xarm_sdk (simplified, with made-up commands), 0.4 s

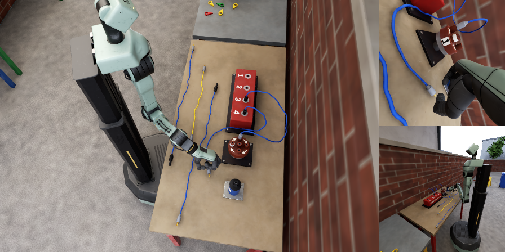R 292 -385 907, -5 -50 -87, 98 -18 5, 15, tips 22 32 129, 23 81 131, 8 52 89, -13 48 80. Base. Camera 142 -889 2345, 7 48 -88, 97 -25 -6
arm.set_servo_cartesian([292.0, -385.4, 906.7, 176.5, 29.8, 77.7])
arm.set_gripper_position(112)
arm.move_thumb(21.9, 32.2, 128.7)
arm.move_index(23.0, 80.5, 130.7)
arm.move_middle(7.8, 52.3, 89.5)
arm.move_ring(-13.5, 48.1, 79.6)
base.move(0.0, 0.0, 0.0)

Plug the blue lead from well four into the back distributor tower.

arm.set_servo_cartesian([292.7, -387.6, 886.9, 176.4, 34.4, 78.5])
arm.set_gripper_position(113)
arm.move_thumb(22.0, 32.1, 128.7)
arm.move_index(23.1, 80.8, 130.0)
arm.move_middle(7.8, 52.9, 89.6)
